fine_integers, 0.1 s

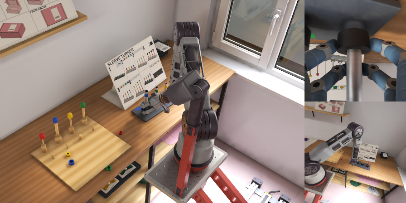R 727 -240 63, 69 16 -71, -23 97 0, 40, tips 18 -30 146, 18 26 146, -18 5 138, -18 -6 139. Base. Camera -217 962 1425, 45 -61 -65, -77 -64 6
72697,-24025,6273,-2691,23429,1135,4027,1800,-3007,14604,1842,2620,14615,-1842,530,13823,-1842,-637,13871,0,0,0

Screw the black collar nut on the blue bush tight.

72700,-24040,6273,-2486,23447,1050,2527,1800,493,13204,1842,-1680,12415,-1842,-1370,12923,-1842,1263,12971,0,-12,0
